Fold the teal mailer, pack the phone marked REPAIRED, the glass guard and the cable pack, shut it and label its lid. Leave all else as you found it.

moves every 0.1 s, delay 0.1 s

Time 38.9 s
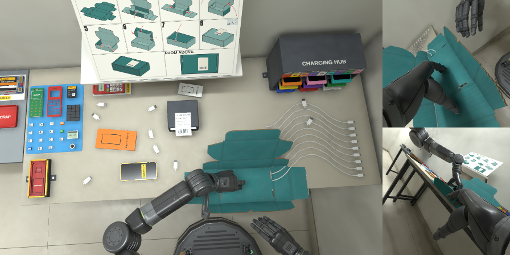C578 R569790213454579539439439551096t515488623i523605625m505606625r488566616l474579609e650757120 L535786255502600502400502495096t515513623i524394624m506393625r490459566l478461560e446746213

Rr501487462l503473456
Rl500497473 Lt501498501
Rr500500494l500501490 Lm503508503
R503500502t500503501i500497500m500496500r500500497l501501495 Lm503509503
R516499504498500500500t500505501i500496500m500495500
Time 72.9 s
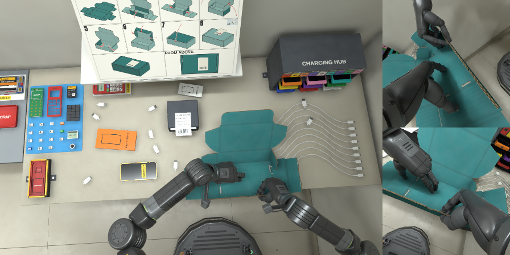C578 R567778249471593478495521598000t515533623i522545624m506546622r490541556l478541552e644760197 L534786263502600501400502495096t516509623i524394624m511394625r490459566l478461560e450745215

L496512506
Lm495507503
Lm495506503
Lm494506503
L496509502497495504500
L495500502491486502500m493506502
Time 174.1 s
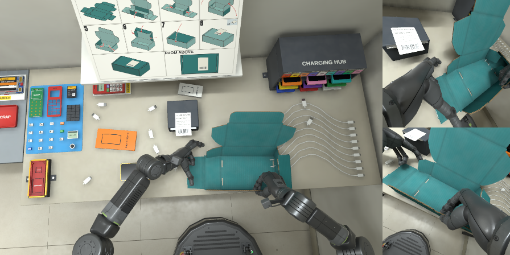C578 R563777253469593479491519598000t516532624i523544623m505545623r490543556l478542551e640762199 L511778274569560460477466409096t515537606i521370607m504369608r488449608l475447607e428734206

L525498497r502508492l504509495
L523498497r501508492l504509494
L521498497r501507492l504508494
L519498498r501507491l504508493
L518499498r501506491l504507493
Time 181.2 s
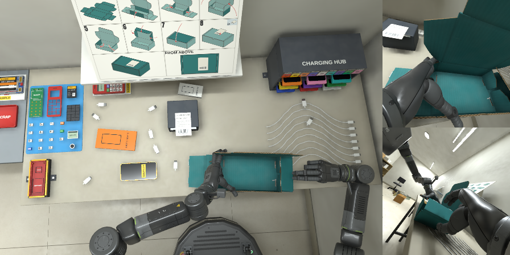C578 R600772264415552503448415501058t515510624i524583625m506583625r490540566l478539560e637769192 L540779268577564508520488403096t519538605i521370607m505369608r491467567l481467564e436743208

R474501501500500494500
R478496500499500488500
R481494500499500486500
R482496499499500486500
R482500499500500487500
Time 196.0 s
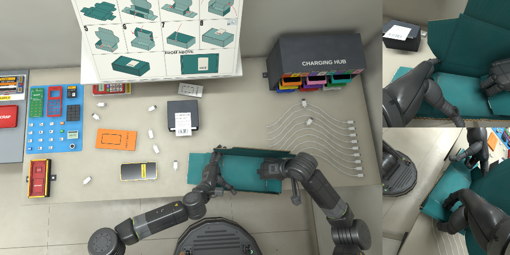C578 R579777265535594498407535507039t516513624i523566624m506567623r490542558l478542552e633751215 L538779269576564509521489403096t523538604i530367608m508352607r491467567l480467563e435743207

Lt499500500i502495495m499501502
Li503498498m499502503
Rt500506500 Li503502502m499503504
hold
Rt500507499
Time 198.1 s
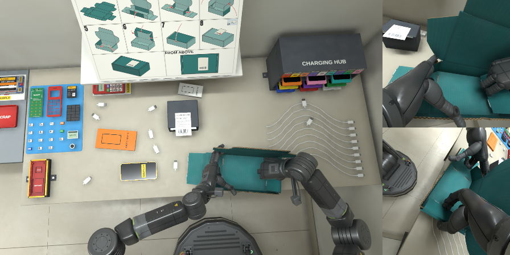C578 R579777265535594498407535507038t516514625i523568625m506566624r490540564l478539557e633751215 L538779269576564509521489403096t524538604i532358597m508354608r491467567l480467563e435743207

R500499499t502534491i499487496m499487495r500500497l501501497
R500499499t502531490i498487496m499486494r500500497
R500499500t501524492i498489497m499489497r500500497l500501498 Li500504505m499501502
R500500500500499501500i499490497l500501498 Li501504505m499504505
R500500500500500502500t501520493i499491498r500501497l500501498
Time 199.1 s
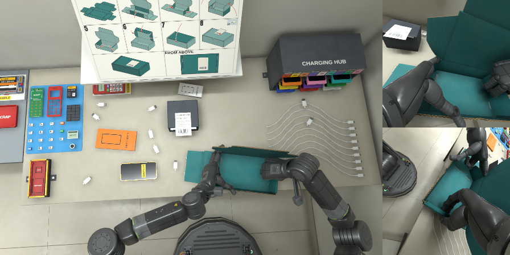C578 R580778264534594498406534508012t517530623i523556624m506557622r490541557l478542552e634752214 L538779269577564509521488403096t524538604i532360601m507355611r491467567l480467563e435743207

R500500499t498500500i501503501m500503501r500501500l501499500 Li498497497m502498498
Rt498500500i501503501r500500502l501499502 Li497497496m503499499
Rt499500500r500499503l501499503 Li498497496
Rt499500500m500502501r500499503l500499503 Li500498497m502501501
Rt500499500m500502501r500499503l500499503 Lt496499502i497500500m500503503
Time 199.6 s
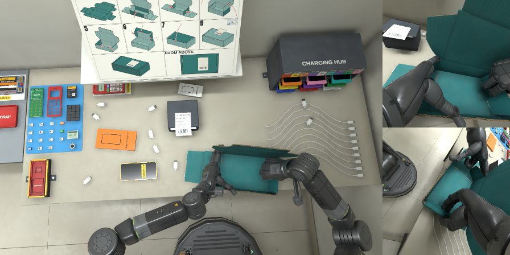C578 R580778264533594498406534507019t515527624i524561625m506560624r490542558l479541553e634752214 L538779269576564509521488403096t524538604i530358599m509351607r491467567l480467563e435743207

Rt500501500i500499500r500500503 Lt489492509i493504505m498504504
Rm500499500 Li491503504m496505505
Rt500504499i499497499r499500500 Li497504505m495504504
Rr500500498l500500499 L499503500i502504505m496502502
Rt501504499i499496499m500498499 Li506506506m499498498
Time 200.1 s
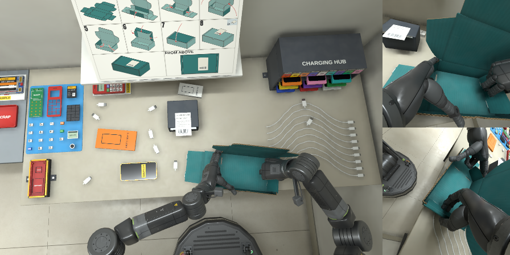C578 R580778264533594498406533507020t515526624i524561625m506561625r490541562l478540556e634752214 L538779269577564508520488403096t521536610i522360601m506356611r491467567l480467563e435742207

Rt501504499 Li508507506m503494494
Rt501505499m500498499l501500499
Rr499501499l501501499
Rm500499500r499501498
Rl500501499
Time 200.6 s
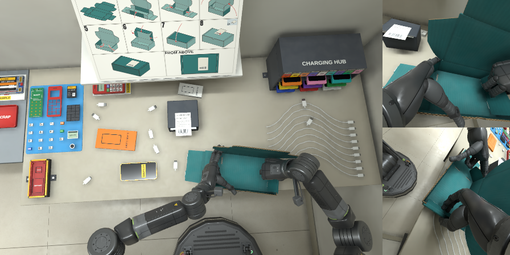C578 R580778264533594498406533507018t516526624i523559625m506559624r490541560l479540554e634752214 L538779269577564508521487403096t521536610i529364605m507351606r491467567l480467563e435743207

Rr500500499
Rt500504500
Rr500500501
Rt500508499i500497499m500499500l501499501
R500499499500503501500t501518495i499492497m500494497
R500499498500505502500t502529490i498486495m499489495l501500500
R501500498501504503500t503530488i498486494m499488494r500501498l500501498
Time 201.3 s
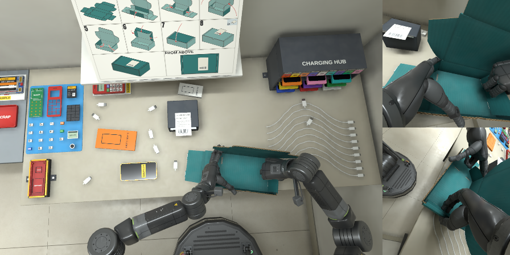C578 R580778264533594497406533509012t516529624i523556624m506557623r490542560l479540554e634752213 L538779269577564508521487403096t521536610i529364605m507351606r491467567l480467563e435743207

R500500498501502503500t503530488i498489496m499491497
R499500499501500503500r500501497
R499501499500500502500l500500499
R499501499
Ri499491496l500500499
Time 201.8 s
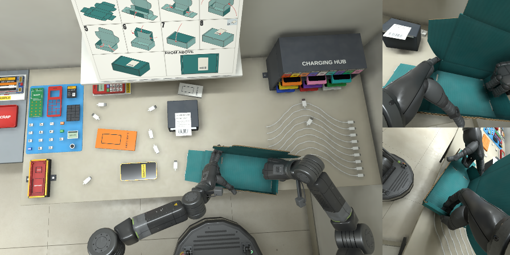C578 R581778264529596497405529512004t515532623i522552623m505552622r490543557l478541552e636753211 L538779269577564508521487403096t521536610i529364605m507351606r491467567l480467563e435742207

Li495497497m500502502
Li491495495
Li491495495
Li492498498m501502502
Li498501501m501503502
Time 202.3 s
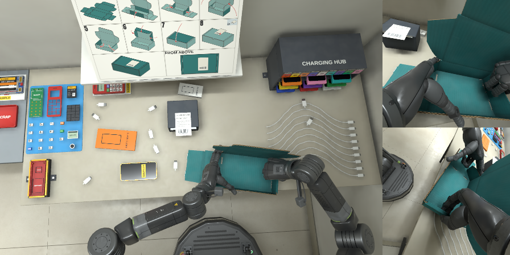C578 R581778264528596497405529512004t515533623i523552623m505552622r490543556l478541551e636753211 L538779269577564508520487403096t521535610i521358599m507352607r491467567l480467563e435742207

R498501499500500501500t504525490i498492497m500495498 Li504504504m502503503
R498502499500499505500t503521492i498494497m500496498
R499503499501499508500t503519493i498495498m500498499
R500506499501499511500t503518494i499496498 Lm499498498
R500508499502500513500t503517495m501500500 Li501502502m498497497
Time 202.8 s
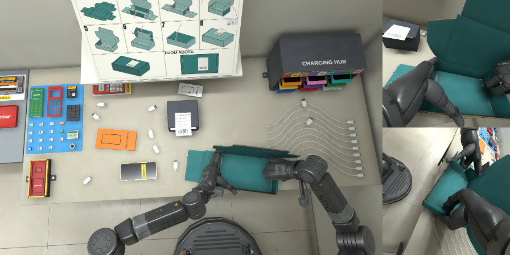C578 R581778264522598498403522512004t516532623i522552623m505552622r490543556l478541551e637753210 L538779269577564508520488403096t521535610i524361602m509354610r491467567l480467563e435742207

R500510499501500513500t502516495i500497499 Li502502502m497496496
R501511499501500513500t502516495i500498500 Li502503502m498497497
R500511499501500511500t502515495 Lm499499499
R500511499501500509500i499497499 Li501502502m501502502
R499510499501500506500t501513496
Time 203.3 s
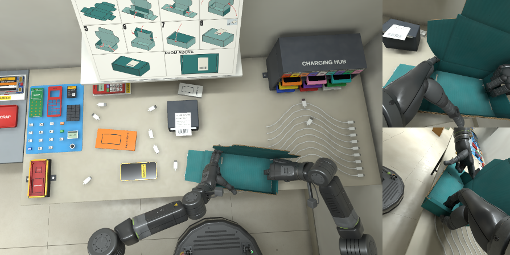C578 R581781264502600500401502512005t516533623i523552624m506553622r490543556l478541551e640758203 L538779269577564508520488403096t521535611i525363603m506350605r491467567l480467563e435742207

R499509499500500504500
R498510499
R499509499499500501500i500498499m500500501
Rm499499499
R499509499
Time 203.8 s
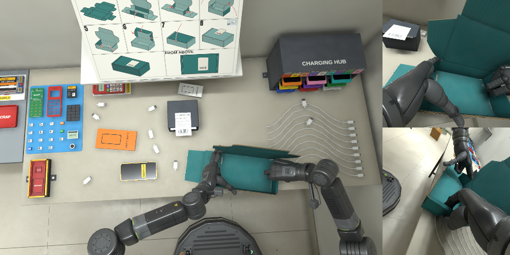C578 R581782264498600502401498512006t516531624i522551623m506553623r490544555l478541551e641759201 L538779269577564508521488403096t521535611i525362603m507352607r491467567l480467563e435742207

Rt500514496m500499499
R499511499t500512497i500499500m500500501
R499514499i499500500m500501501
R499517499t500511497i500501500
R499519499r500500501
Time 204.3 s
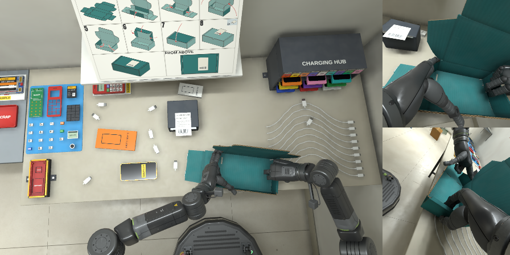C578 R580782264498600503401498512007t516530624i522552623m506553623r490543555l478541551e641759201 L538778268577564508521488403096t521535611i525362603m507352607r491467567l480467563e435742207

R500520499t500511497
R501521498
hold
R502520498m500501500
hold
hold
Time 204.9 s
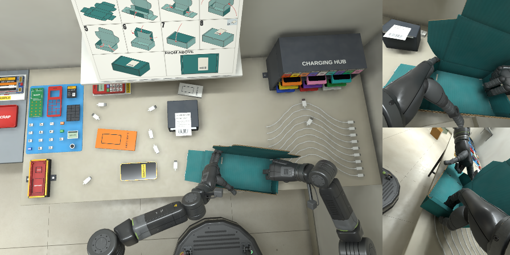C578 R580783265499600504401498512010t517528624i523552623m506554623r490543553l478541551e641759201 L538778268577564508521488403096t520534611i525362603m507352607r491467567l480467563e435743207

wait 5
R504518497t500516496i500499500m500498500r500500503
R506517496t501526491i499494498m500494497r500500504l501500501
Rt502532487i498491496m500491495
Rt502532487r500500503
R505519497t502533486i498491496m499493496
R505520497m499493497
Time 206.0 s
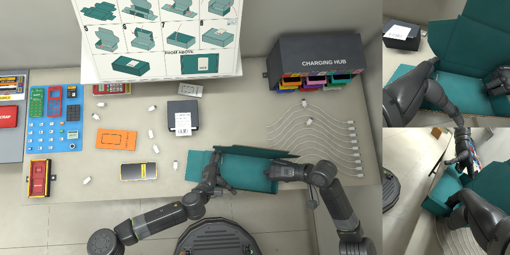C578 R580783265499600504401499511005t516530624i522550622m506550621r490543554l478541551e641759200 L538778268577564508520488403096t520534611i526362603m507352607r491467567l480467563e435743207

R505521497r500500502
R505522497l500500499
R504523497
hold
hold
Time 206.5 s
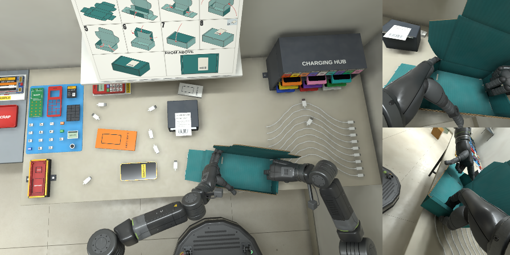C578 R581783264500600504401499511005t517530624i521550623m506549621r490543553l478541551e641759200 L538778268577564509520488403096t520534611i526362603m507352607r491467567l480467563e435743207

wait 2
R503517498496501501500 L498502503498501500500
R502511499496501500500 L496500504496503500500
R500505500496502500500 L494498505494504500500
R499500500496502500500 L494497505494504499500t497497502m501501502
R498499501 L493495504493504499500t498496502m501502502
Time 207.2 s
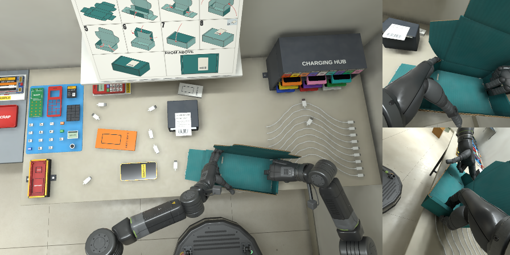C578 R581783264502600503401501511004t516531624i521550623m506549622r490543553l478541550e641759201 L537778269577564503517484403096t516532612i526363603m507352607r491467567l480467563e434740208

Rt503531487i499491496 L492494503494504499500t495496502
L486495505495507500500t494496502m500501500e492476503
R500501499i499490495m500492495 L480496508497510500500m500500499e490473502
L475497511498511500500e489472500
L473496509499512499500m499499499
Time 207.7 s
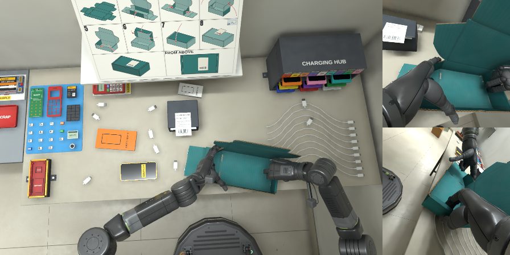C578 R580782265501600501401501512003t517532624i522551623m506550622r490543554l478541550e641758202 L532776271577563490507475403096t509527615i526363604m508354609r491467567l480467563e431730209

R500500498499500500500 L464494502502513499500m498498499
R500500498499500499500 L455493493505515499500m497498499
R499499496499498499500 L448493487506516499500
R499500494499497500500 L449493483506515499500m498500500
R498500493499494500500 L462495474506510499500
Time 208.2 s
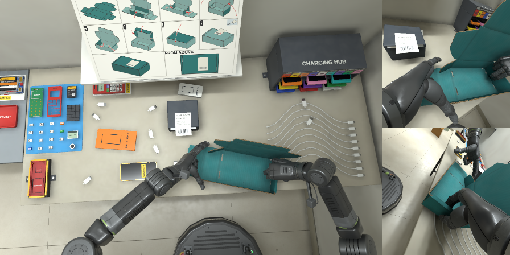C578 R580782265502600501401502512003t518533624i523551623m508551622r490543554l478541550e640758202 L514774271574563476486479403096t508527615i526364604m506352607r491467567l480467563e422725201

R499500492500493500500 L477497464505503499500
R498499491500492500500 L487498457504499499500
R498499490500492500500t500528487i497488494 L488499455503498499500
R497499490500492500500 L488499455503498500500e480488463
R497500491500492500500 L488499456503498500500e482486462
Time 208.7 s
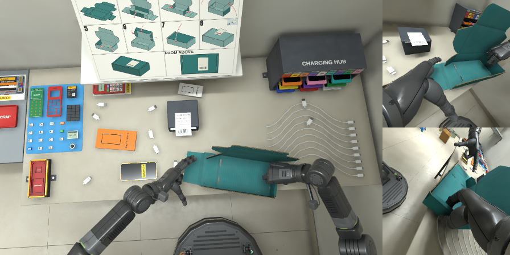C578 R579782261502600501400502501003t518533624i522552623m508550622r490543555l478541550e641758202 L501772255573564476480487403096t508527615i526364604m505352607r491467567l480467563e410724184

R498500493499493500500 L488498456503498499500
R499499494499494500500 L489498459502498499500
L493499471
L498499487
R500500500
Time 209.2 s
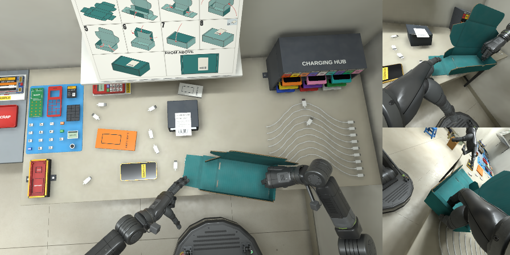C578 R578782258502600500400502490003t518533624i520552623m507550622r490543555l478541550e640758203 L495772236574564482484491402096t508527615i526364604m505352607r491467567l480467563e403719166

Rt499528489i500486494 L501500501500500500500
hold
hold
R500499499t499529488i497488495
hold
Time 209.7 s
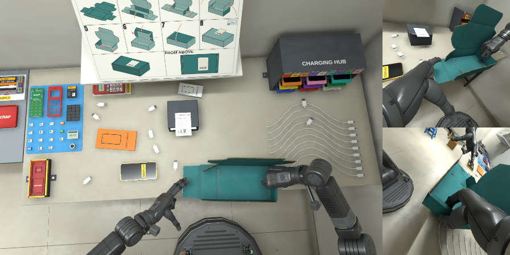C578 R578782258502600500400502490003t518532624i524551624m508550622r490544555l478541550e640758203 L495772235574564482484491402096t508527615i526364604m505352607r491467567l480467563e403719166

Li500501501
Lt501497502i500506506m500504503
Lt503493505i499517513m501516511r500498500l501499499
Lt505488507i498525517m501529516r500496500l500498500
Lt506488506i499519512m502531514r499494499l500497499
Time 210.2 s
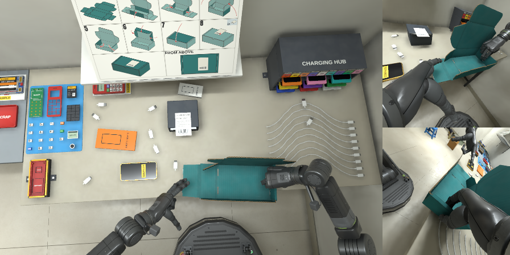C578 R578782258502600500401502490003t518532624i522552624m508550622r490544555l478541550e640758203 L495772235574564482484491402096t510522618i525374613m505362615r491466566l480466562e403719166

Li499516508m501526508r499495500l499496497
Lr499496500l499497498
Lm500507500l500498500
Ri498488493 Lr500499500l500499500
R500499499501500501500 L499498500502502502500t500496501i500504501m500505500l500499499
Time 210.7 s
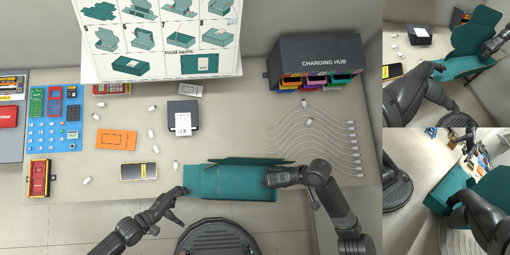C578 R578782258502600500400502490003t518532624i522552624m508550622r490544555l478541550e640758203 L495772235574564482484491402096t515512623i524394624m506393626r490460566l479462560e403719166

R500499500501500503500 L497496502506507509500i500505501m500505500
R501499500500500505500 L495494503508509513500i500505501m500505500
R501499500500498504500 L497495503506507510500t500494500i500506500m500505500
R502499500500496502500 Lt500494500i500505500m500505500
R501499500500495500500 Lt500494500i500504500m500505500
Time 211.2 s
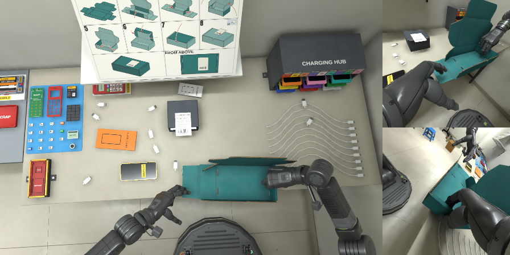C578 R578782258498600501401498490003t518532624i524551623m508550622r490544555l478541550e640759202 L494771236564574481476496403092t515507624i524401626m506399625r490460566l479461560e403718167

R501499500500495500500 Lt500494500i500504500m500505500
R501499500500495500500 Lt500494500i500505500m500505500
R501499500500496501500 Lt500494500m500505500
Lt500494500i500504500m500505500
Lt500494500i500505500m500505500
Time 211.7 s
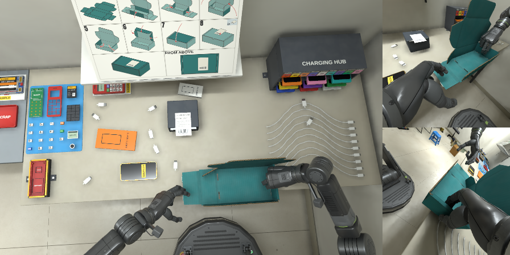C578 R578782258498600501402498482003t518532624i524551623m508550622r490544555l478541550e640758203 L494771236564574481475496403074t515497624i523409625m506407625r490460566l479461560e403718167

R500499499500500500500 Lt500495500m500505500
Lt500495500i500505500m500505500
Lt500495500i500505500m500505500
Lt500495500i500505500m500505500
R501499500 Lt500496500i500505500m500505500
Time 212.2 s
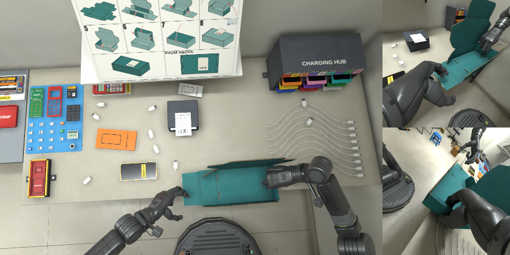C578 R578782258498600501402498481003t518532624i524551623m508550622r490544555l478541550e639758203 L494771236564574481475496403059t515489624i523415625m506415625r490460566l479461560e403718167

Lt500496500i500505500m500505500
Rt500529487i496488495m497492496 Lt500496500i500505500m500505500
Lt500496500i500505500m500505500
Lt500497500i500505500m500505500
Ri498486493m500493496 Lt500496500i500505500m500505500
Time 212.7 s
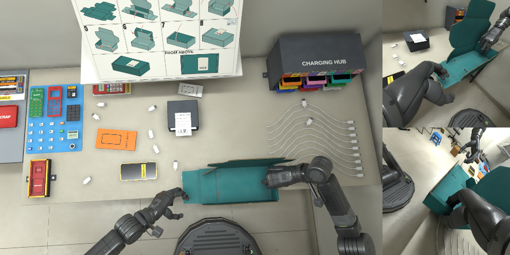C578 R578782258498600501402498481003t518533624i522552624m505550622r490544555l478541550e639758203 L494771236564574481475496403046t515483624i523423626m506422625r490460566l479461560e403718167

R500499499500500500500t500520493i499489495m501495497 L501499498i500505500m500505500
R499499499500500498500t500506499i500497499m500499500 L502501495501500501500t500496500i500505500m500505500
R498500499500500496500t500499500i499501500m500501500 L504503491502500502500t500496500i500505500m500505500
Ri500502500 L505504488502501503500t500496500i500505500m500505500
R500499499500501499500t500499499i500502500m500502500 L505505487502501504500t500496500i500505500m500505500
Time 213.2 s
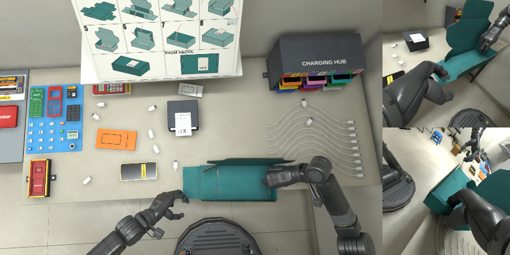C578 R578782258500600501402500481005t519531625i522553624m505551623r490543556l478541550e639758204 L494772235563575482475497403033t515478624i523431626m506430625r490460566l479461560e403718167

R501497499500503500500t500499499i500503500m500503500 L506505487502501504500t500496500i500505500m500505500
R501495500500506500500t499496500i500508501m499509501r500499502l500499501 L508506486502501504500t500496500i500505500m500505500
R500494500500508500500t497490500i500514501m500516502r500500504l501498505 L509506487502501504500t500496500i500506500m500505500
R500493500500507500500t496490500i501517500m500520502r500499503l501499504 L509506488502501504500t500496500i500506500m500505500
R501493500500505500500i501515499m501515501r500498506l501498504 L510506490502501503500t499496500i500506500m500505500
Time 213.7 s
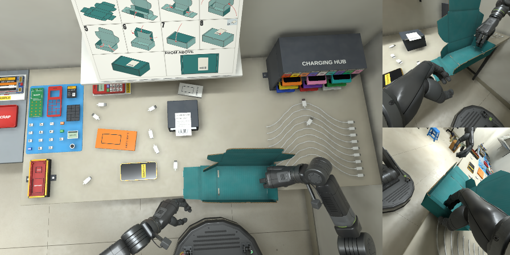C578 R578781258501600501401501488022t518525624i522563625m505561624r490543557l478540552e640757204 L497775229558580483474499404020t516473624i523438626m506438625r490460566l479461560e403718166

R501494500t498500500i501510499m501505501r500499504l501499504 L510506491502500502500t499496500i500506500m500505500
Rt500503500i501505500m501498500 L510505492t500495500i500506500m500505500
Rt500504500i501497501r500500502l500501503 L508504493t500495500i500506500m500505500
Ri500494501m501497500r500500502l500500502 L505502496t500495500m500505500
Rt501509499i500498500m500497499r500499502l500500501 L503501498t500495500m500504500
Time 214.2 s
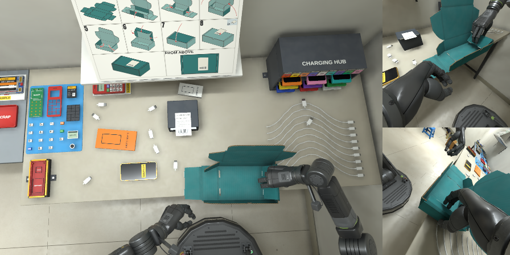C578 R578779258501600500400501492039t515521624i524578625m506573625r490542563l479539558e640757204 L501778225555582485474500404005t515466624i524447626m506445625r490460566l479461560e404721167

Rt501510499i499500500m500497499r500499500l500500499 Lt500495500
Rt501512498i500499500m500495499r500500498l501501498 Lt500495500
Ri500497500m500494499r500500497l501500497 Lt500495500
Rt500509498i500496499m500492498r500500497l501500497 Lt500495499i499503499m500503499
Rt500509498i500496499r500500497 Lt501488495i498506497m500506497r500500498l500500498
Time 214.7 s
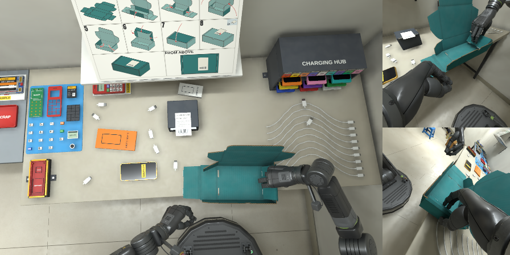C578 R578779258501600500400501492030t516528624i524573625m506572625r490541563l479539557e640757203 L502778225555582485473500404000t515460625i524449626m506449626r490460566l479461560e404722167

Rt499507498r500500497l500500498 L499499500t501489496r500500497l501500497
Rt499505499i500500501m500495499r500500497l500501498 Lt501496498i500502499m500502499r500500497
Rt499502500i500502501m500496500r500501498 Lt500497499r500500497l501499497
Rt499501500m500497500l500501499 Lr500500497l500500498
Rt499500500i500502500m500498500r499501501l500501500 Lt500497499l500499498
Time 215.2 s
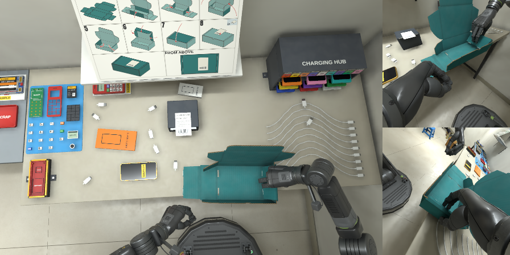C578 R578779258501600500400501492029t515527624i524572625m506570625r491541559l479540553e640757203 L502778225555582485473500404000t515459624i524450625m506450625r490460562l479461556e404721167

Rr499500502l500500502 Lt500500499i499500500m500499500r500499498
Ri500502500m500499499r500499503 Lt501513500i499494501m498493500
Rr500499503l500499503 Lt502521502
Rt500501500r500499503 Lt502532503i499488503m499492501
Rt500499500m500499500l501500502 Lt502533501i499486503m500487505
Rr500500502 Lt502533497i498486502m500487504
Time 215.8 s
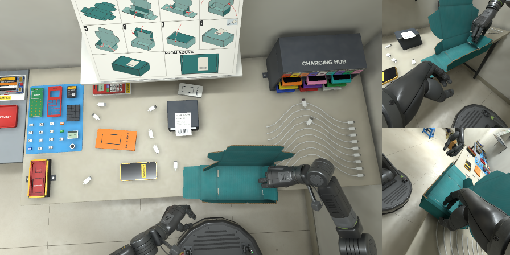C578 R578779258501600500400501492031t515526624i524575625m506570625r490540563l478539557e640757203 L502778225555582485474500404028t517484627i523440628m505442626r490459560l479460554e404721167

Rl501500501 Lt502528495i498493501m500486504
Lt501522494i499492500m500486503
Rr500500501 Lt499518493i500492500m500486502
Rl500500501 Lt498516492m500485501
Lm500485500
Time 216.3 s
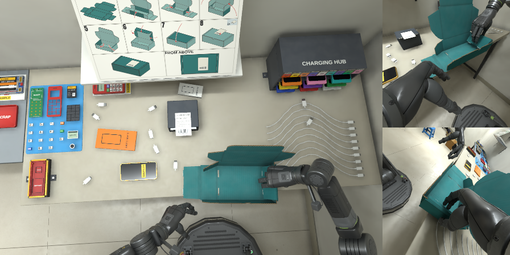C578 R578779258501600500400501492032t515525624i524575625m506570625r490540564l479540558e640757204 L502778225555582485473500404079t519520620i521429629m505422632r490459560l479460554e404721167

Li501494500m500485500
Li501494500m500485499
Li501494500m500485498
R501499499500501499500t500504500i500499500m500498500 L498498501499500500500i500494500m500485497
R500500499500505494500t500508499i500497500m500496499r500500499l500500499 L491493508496499498500i500494500m500485496
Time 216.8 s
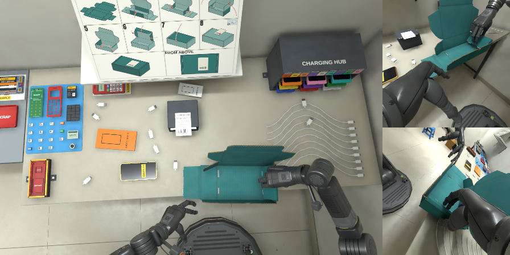C578 R578779258501600500400501492032t515525624i524575625m506570625r490540565l479540559e640757204 L502778225555582485473500404096t517530615i522425629m505399631r490459560l479460554e404721167

R500500499500508490500 L483487516492497496500i500494500m500486496
R500500500500507487500i500497500m500495499r500500498 L478483523489496494500i500494500m500486495
R500500500500503487500t501508498i500497499m499493498l500500499 L479483528487495493500i500494499m500486494
R500501500500501487500t502509497i500497499r500501498l500500498 L485486533486495492500i500494499m500486493e503496515
R501501500500500489500t502511497i500497499 L493490536486495491500i501494499m500487492
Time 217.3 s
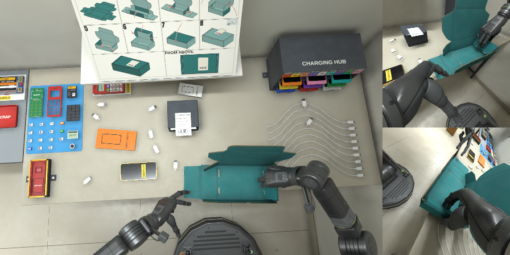C578 R578779258516599500401516500028t514527624i524571625m507570625r490540563l478540558e639755206 L494773232562576477478489403096t517530614i521418629m505376624r490459560l479460554e403718167

R501501500500500493500t502512497m500493499r500501498 L502495538487495492500m500487491
Rt502514497i499498500m500492499 L508498539489495493500m500488491
L512503538493497496500i500494499m500488490
R502500499t502516496i499497500r500500499l501501499 L511506532i500494499m500489489
Rt502517495i500497499m499491498 L508505520i500494499m500491491
